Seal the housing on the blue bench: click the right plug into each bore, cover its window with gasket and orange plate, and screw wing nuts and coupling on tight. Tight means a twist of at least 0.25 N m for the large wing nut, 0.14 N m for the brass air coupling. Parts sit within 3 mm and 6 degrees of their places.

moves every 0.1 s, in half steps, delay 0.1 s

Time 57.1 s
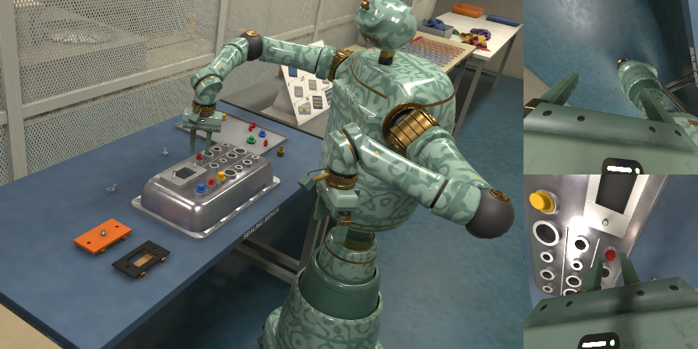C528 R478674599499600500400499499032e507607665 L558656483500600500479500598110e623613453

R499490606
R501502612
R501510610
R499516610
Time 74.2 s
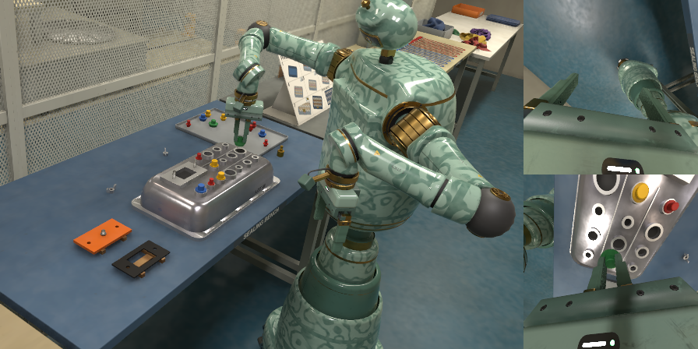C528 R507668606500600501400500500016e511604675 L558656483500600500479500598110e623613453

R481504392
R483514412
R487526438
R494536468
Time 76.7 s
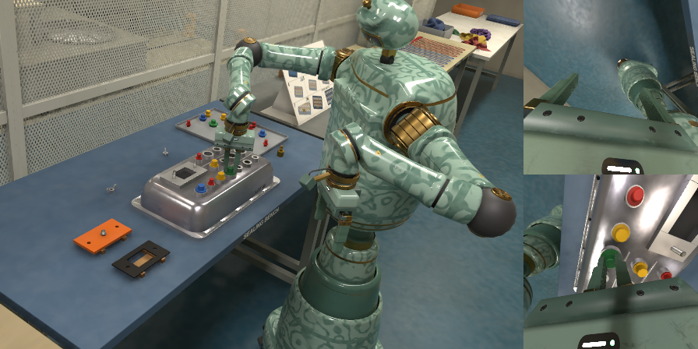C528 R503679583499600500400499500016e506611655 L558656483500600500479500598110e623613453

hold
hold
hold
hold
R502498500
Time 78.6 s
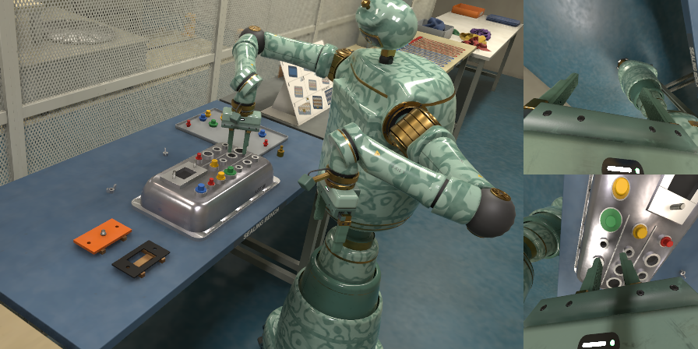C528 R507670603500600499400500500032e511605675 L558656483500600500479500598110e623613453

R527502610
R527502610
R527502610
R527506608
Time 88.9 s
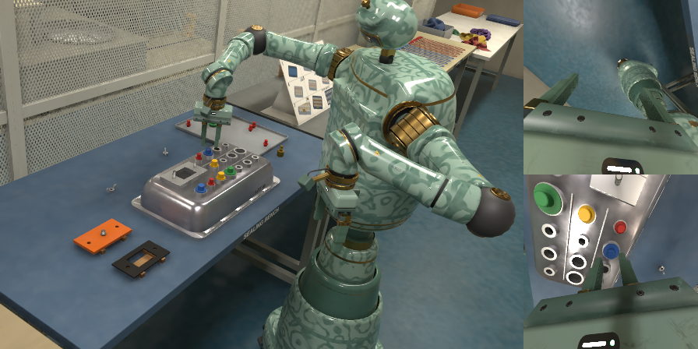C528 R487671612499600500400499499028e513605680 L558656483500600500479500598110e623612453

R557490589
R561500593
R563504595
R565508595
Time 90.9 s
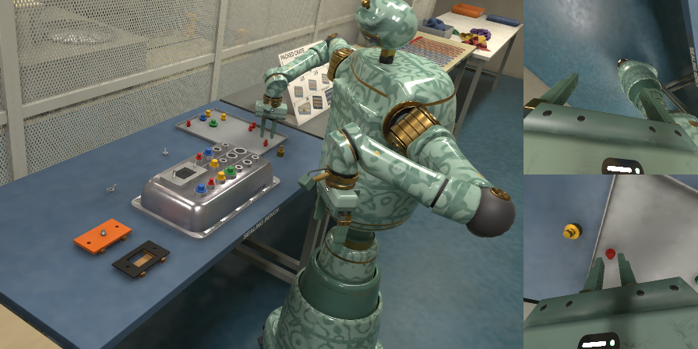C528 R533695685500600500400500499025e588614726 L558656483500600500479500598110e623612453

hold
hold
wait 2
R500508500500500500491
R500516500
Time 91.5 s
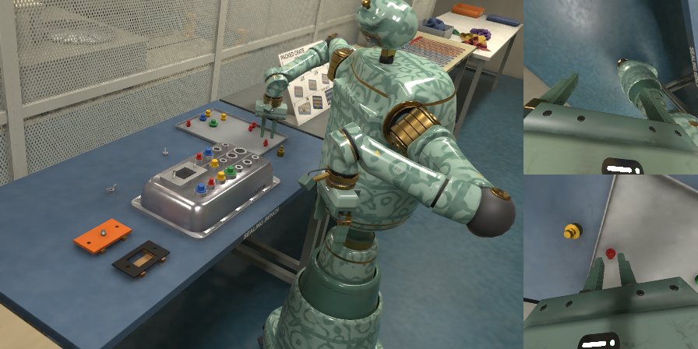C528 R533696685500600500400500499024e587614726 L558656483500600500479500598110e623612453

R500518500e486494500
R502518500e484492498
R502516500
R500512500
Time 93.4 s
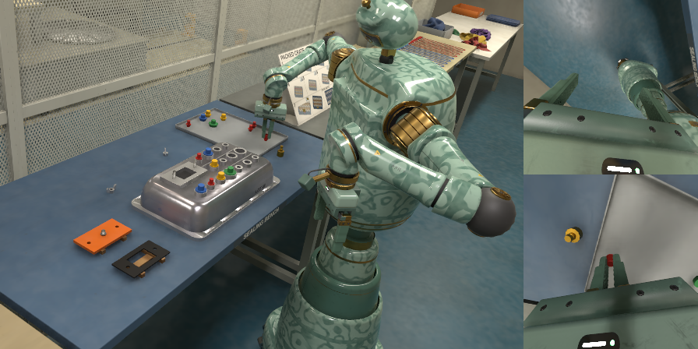C528 R531692680499600500400499500011e580612726 L558656483500600500479500598110e623612453

R459450412
R459454408
R461454408
R461454408
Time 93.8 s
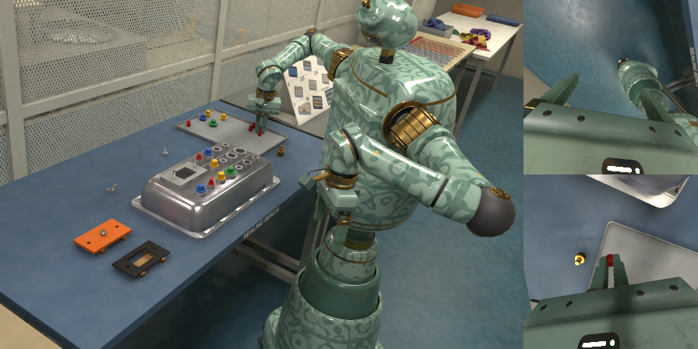C528 R523681662500600501400500500011e557611721 L558656483500600500479500598110e623612453

R459454408
R457456408e395474439
R459460406
R459468404
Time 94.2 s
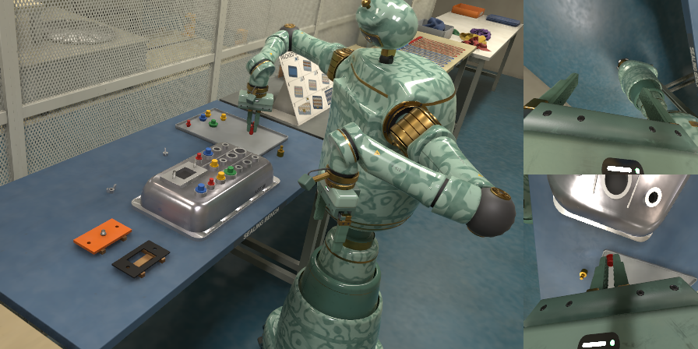C528 R515672642500600501400500500011e534607708 L558656483500600500479500598110e623612453

R457480402
R455490400
R455498400
R455500398
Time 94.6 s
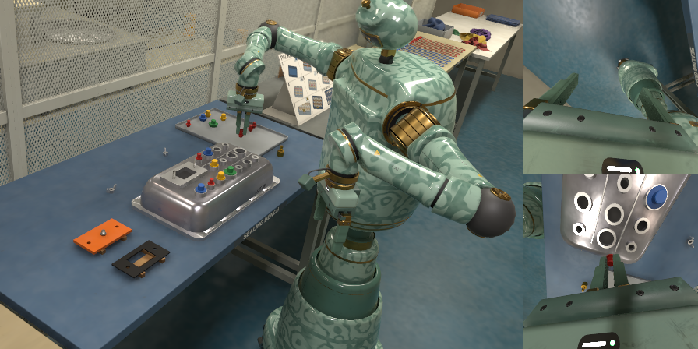C528 R506668621500600501400500499011e518605689 L558656483500600500479500598110e623612453

R457504402
R465514422
R476528448
R486536474
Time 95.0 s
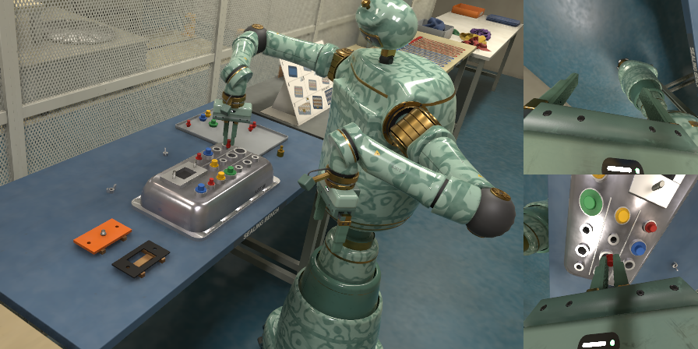C528 R498669603501600501400501499011e510607673 L558656483500600500479500598110e623612453

R494538492
R498526502
hold
hold
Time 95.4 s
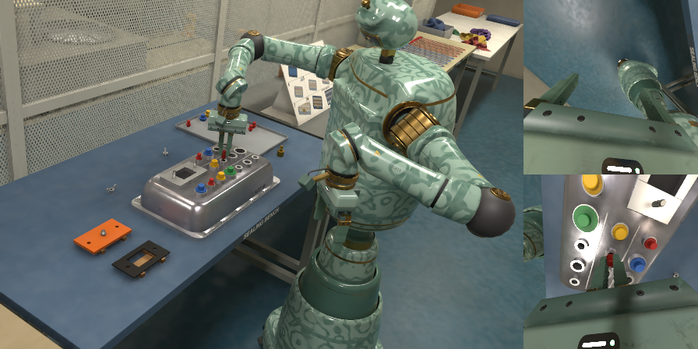C528 R497676600500600500400500500011e509610671 L558656483500600500479500598110e623613453

hold
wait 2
R502502502
R502504502
R500506502
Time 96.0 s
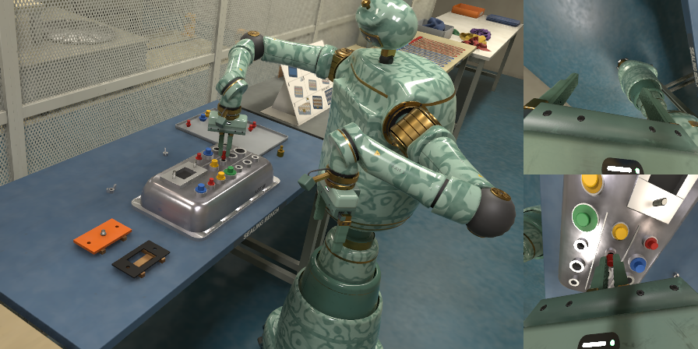C528 R497676601500600500400500499011e509610671 L558656483500600500479500598110e623613453

R500508500
R500510500
R500512500
R502512500
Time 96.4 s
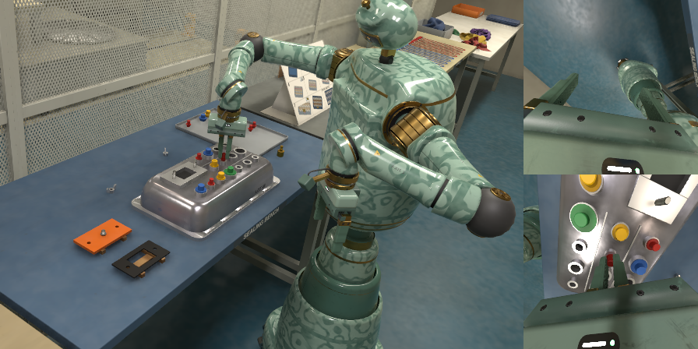C528 R497678601500600500400500499011e509611671 L558656483500600500479500598110e623613453

R502512500
R500512500
R500516500
R500520500
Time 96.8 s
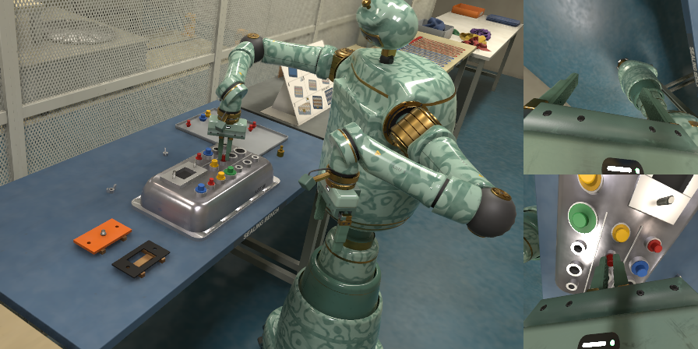C528 R497679601500600500400500500011e509612671 L558656483500600500479500598110e623612453

R500524500
R500530500
R500500500
hold
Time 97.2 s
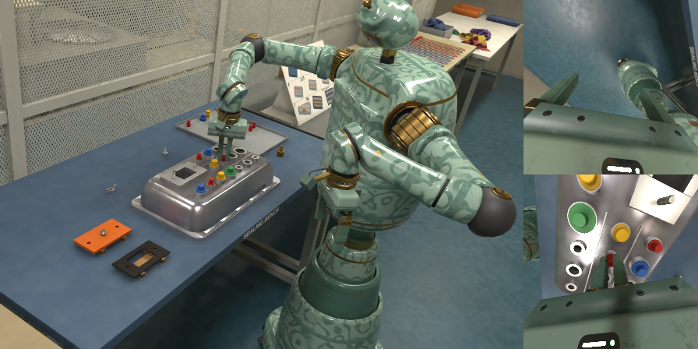C528 R497679601499600500400499499011e509612671 L558656483500600500479500598110e623613453

hold
hold
hold
hold
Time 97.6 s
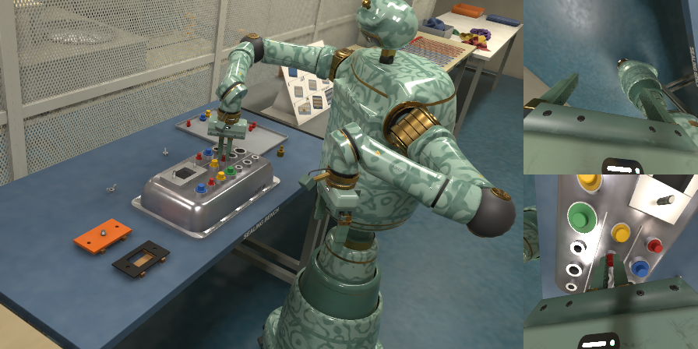C528 R497679601500600500400500500011e509612671 L558656483500600500479500598110e623613453

R500498500
R500496500
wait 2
R500496500500500500512
R500498500
R500496500
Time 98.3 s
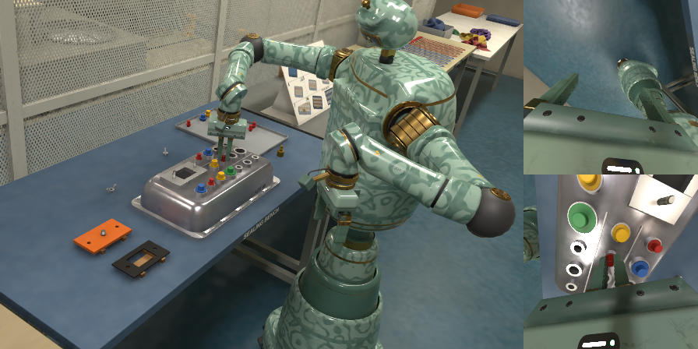C528 R497679601500600500400500499023e509612671 L558656483500600500479500598110e623613453

R502494500
R502472504
R504452514500500500504
R510456546
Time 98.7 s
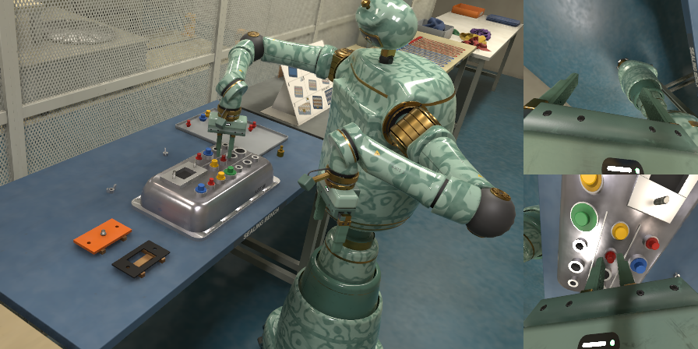C528 R497674602500600500400500499027e510609673 L558656483500600500479500598110e623613453

R517472582
R521490604
R523498612
R523502612
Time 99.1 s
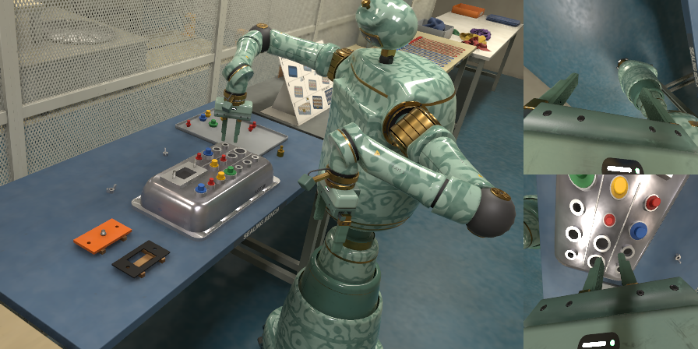C528 R501670622499600499400499499027e519606692 L558656483500600500479500598110e623613453

R523504612
R523508612
R525514614
R523520610
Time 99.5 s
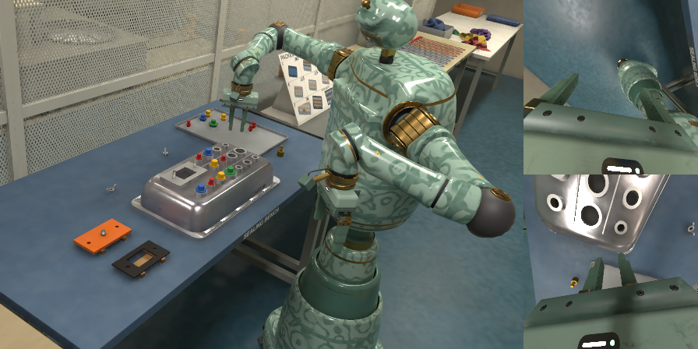C528 R505672645499600499400499499027e536607710 L558656483500600500479500598110e623613453

R523524610
R523526610
R523528610
R523528610
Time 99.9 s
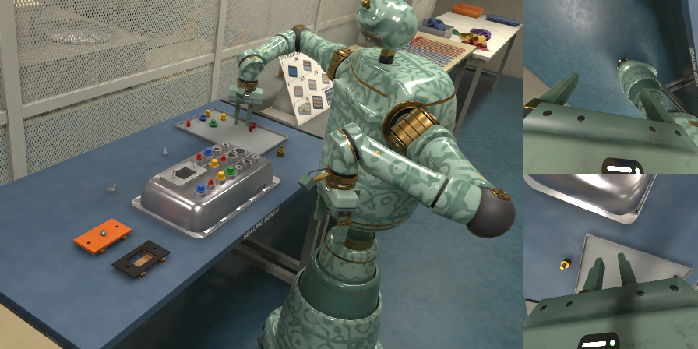C528 R510677668500600499400500499027e557611722 L558656483500600500479500598110e623613453

R523526608
R521526608
R521526610e578508509
R523526610e572508509
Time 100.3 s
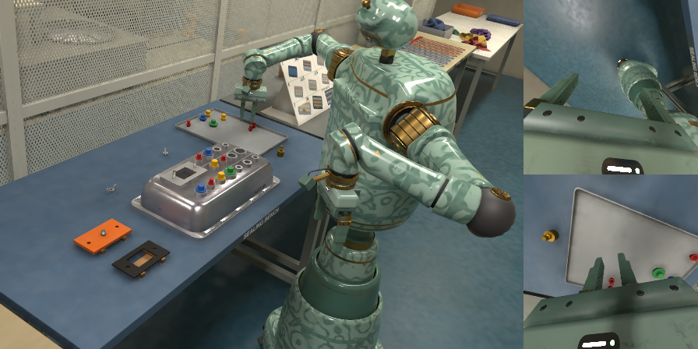C528 R514683691500600500400500499027e576613726 L558656483500600500479500598110e623613453

R521526606e560506505
R521530600e546504502
R519536588e532504500
R513540558
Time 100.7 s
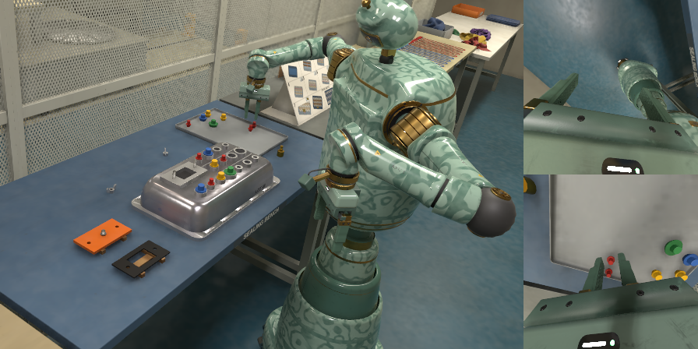C528 R518689709500600500400500500027e585614726 L558656483500600500479500598110e623612453

R506540526
R502526506
hold
hold
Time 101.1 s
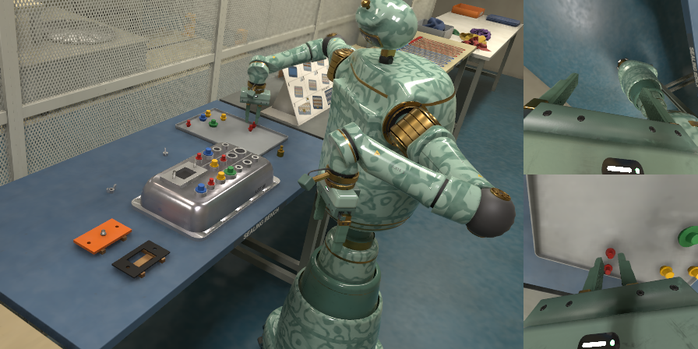C528 R519695715500600500400500499027e586614726 L558656483500600500479500598110e623613453

R500498500
R500500500500500500490
R500508500
R500514498
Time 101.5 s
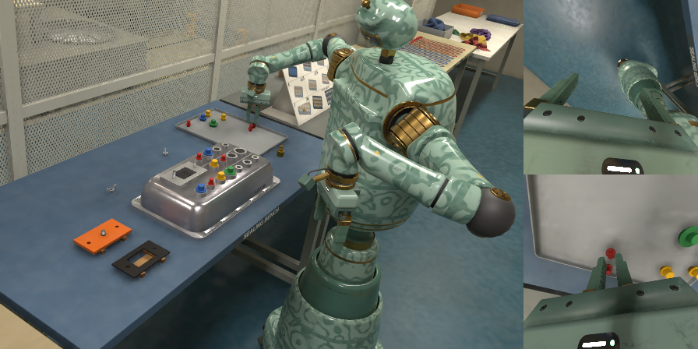C528 R519696715500600500400500499017e585614726 L558656483500600500479500598110e623613453

R500518498
R500518500
R500516500
R500512500
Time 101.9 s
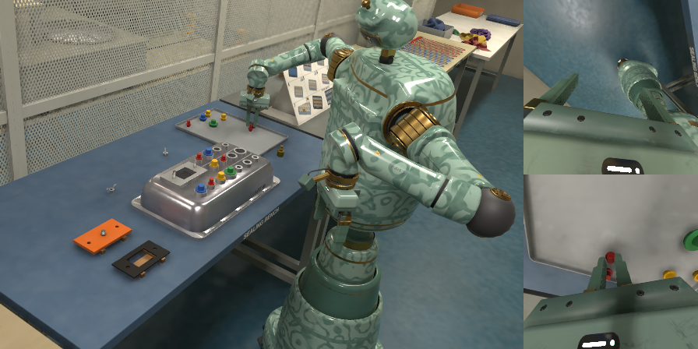C528 R519700715500600500400500499017e584614726 L558656483500600500479500598110e623613453

R500512500
R500510500
hold
R502502500500500500484
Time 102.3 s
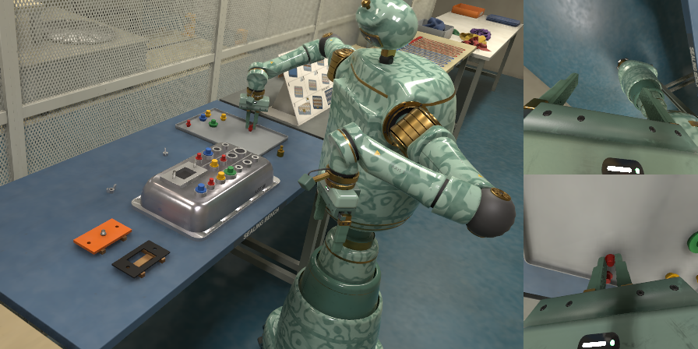C528 R519702714500600500400500499017e583614726 L558656483500600500479500598110e623613453

hold
hold
hold
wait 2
R500476498
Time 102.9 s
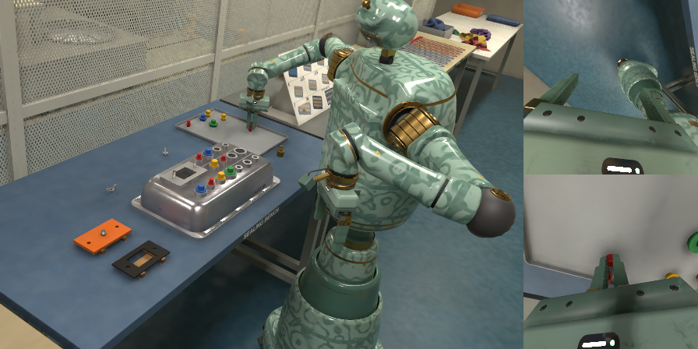C528 R519702714500600500400500500010e583614726 L558656483500600500479500598110e623613453

R500450488
R496442456e510498502
R493448424e494502500
R491454402e474500500
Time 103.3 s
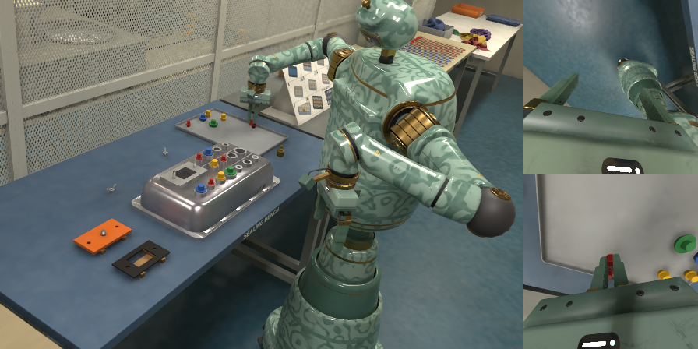C528 R518691706499600500400499500010e584614726 L558656483500600500479500598110e623613453

R491462394e458498498
R491464390
R491466392
R491466392
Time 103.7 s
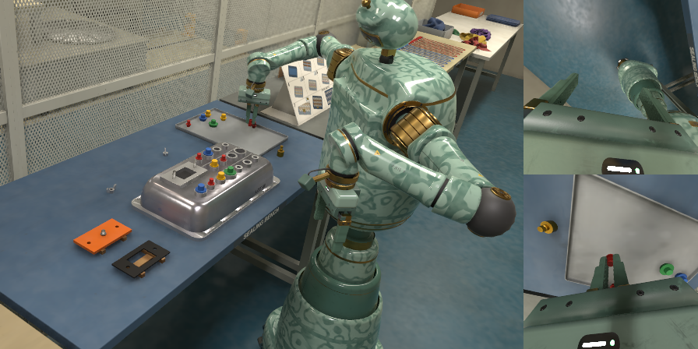C528 R516684686500600501400500500010e577613726 L558656483500600500479500598110e623612453

R491466390
R491464390
R491464390
R491464390
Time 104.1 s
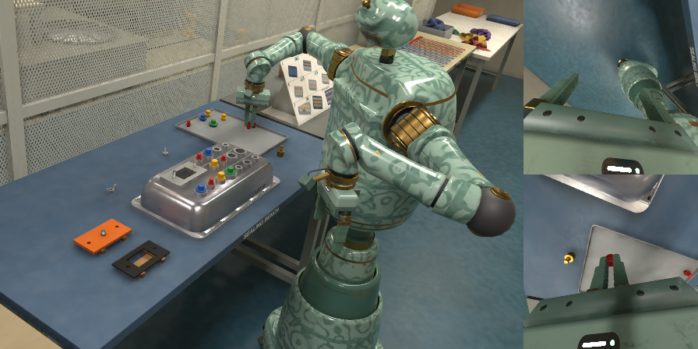C528 R515677664500600501400500500010e559611722 L558656483500600500479500598110e623612453

R491466390e396476445
R489468390e397472435
R489472390
R491482388
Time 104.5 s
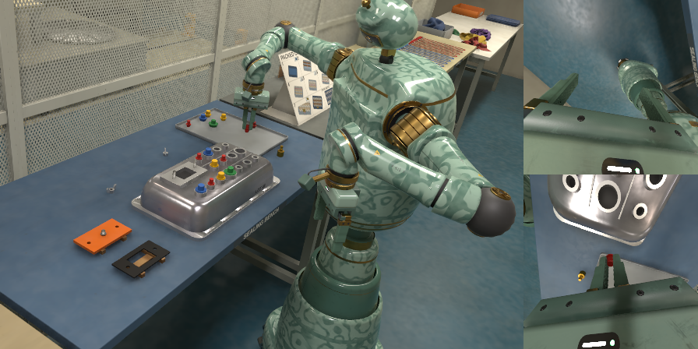C528 R513670641500600501400500500010e537606711 L558656483500600500479500598110e623612453

R491490386
R489496386
R489498388
R491500386
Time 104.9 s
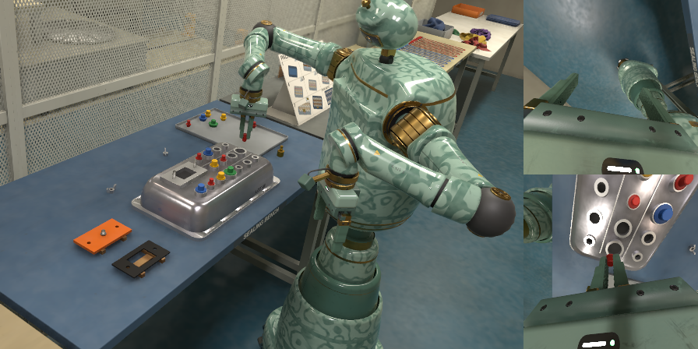C528 R511668614500600501400500499010e515605686 L558656483500600500479500598110e623612453

R491502390
R491512410
R493526434
R496536464
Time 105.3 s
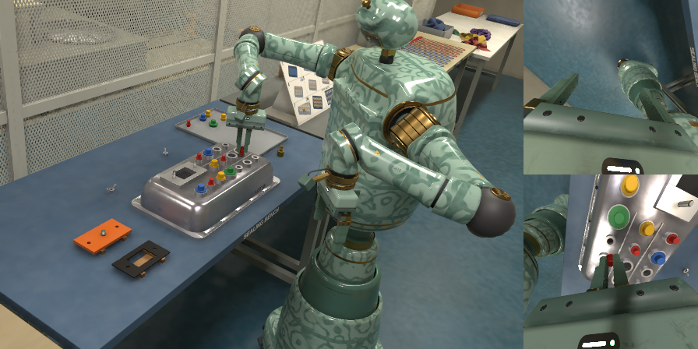C528 R510670595500600501400500499010e508607667 L558656483500600500479500598110e623612453

R498538486
R498524498
R498510502
hold
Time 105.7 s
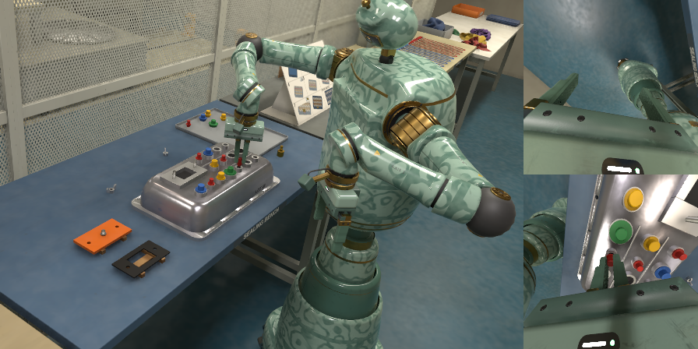C528 R509676593500600500400500500010e507610665 L558656483500600500479500598110e623612453

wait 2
R500500502
R500502504
R502506504
R502510502
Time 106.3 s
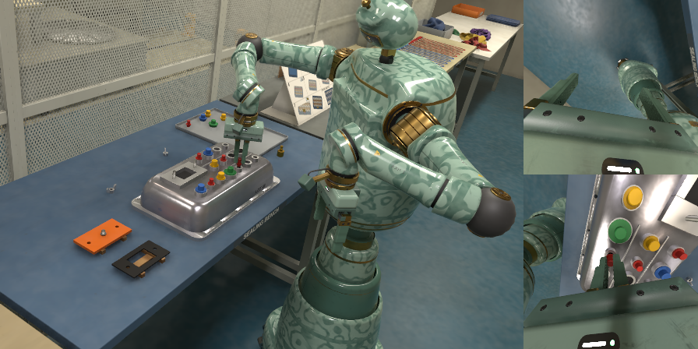C528 R509677593500600500400500500010e508610665 L558656483500600500479500598110e623612453

R500512500
R500512500
R500510500
R500510500
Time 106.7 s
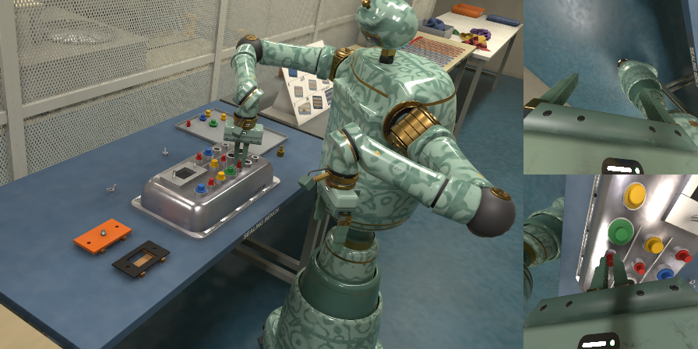C528 R509679593500600500400500500010e507612665 L558656483500600500479500598110e623612453

R502510500
R502514500
R502520500
R502524502
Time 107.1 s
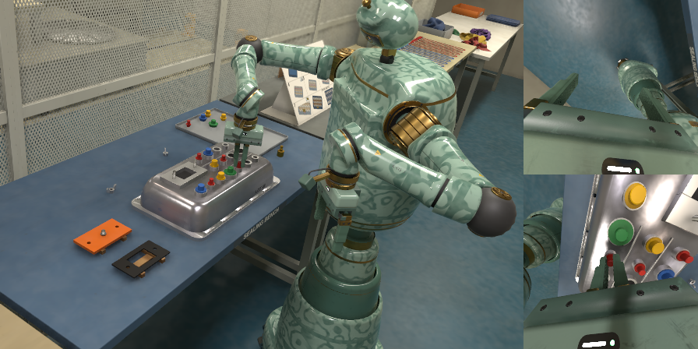C528 R509679593499600500400499500011e507612665 L558656483500600500479500598110e623612453

R498500500500500500500
R500500500
hold
hold
